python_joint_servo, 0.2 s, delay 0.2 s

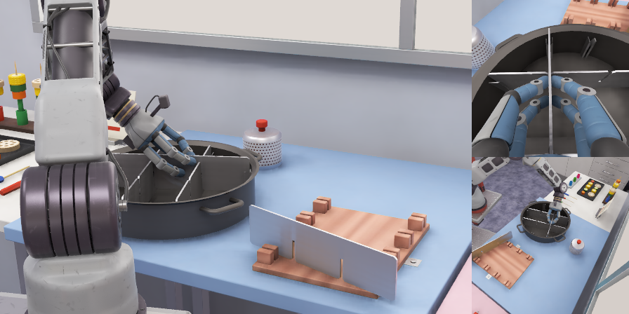R joints -21 49 87 132 -70 44, 874 40 74, 5 -73 -68, -100 -7 1, 0, tips 19 -6 146, 18 6 146, -18 6 146, -18 -7 146. Torso joints 447. Base. Camera -631 -463 656, 91 24 -34, 24 -97 -3
arm.servo_j([-0.359, 0.849, 1.515, 2.302, -1.227, 0.766])
arm.gripper.move(0.000)
arm.move_thumb(0.019, -0.006, 0.146)
arm.move_index(0.018, 0.006, 0.146)
arm.move_middle(-0.018, 0.006, 0.146)
arm.move_ring(-0.018, -0.007, 0.146)
torso.move(0.447)
base.move(0.000, 0.000, 0.000)

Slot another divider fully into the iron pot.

arm.servo_j([-0.358, 0.868, 1.515, 2.297, -1.210, 0.781])
arm.move_thumb(0.019, 0.018, 0.132)
arm.move_index(0.018, -0.029, 0.123)
arm.move_middle(-0.018, -0.027, 0.125)
arm.move_ring(-0.018, 0.026, 0.124)
